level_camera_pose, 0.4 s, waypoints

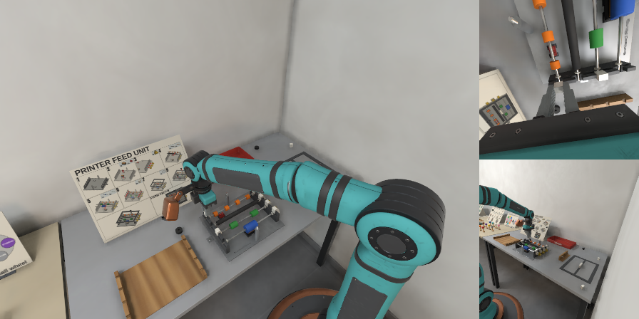R -139 703 589, 0 100 0, 57 0 -82, 17. Camera 793, -1 61 79, 100 1 0
R465676397500600500557500418017

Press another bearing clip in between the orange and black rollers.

R465676397500600500557500418000
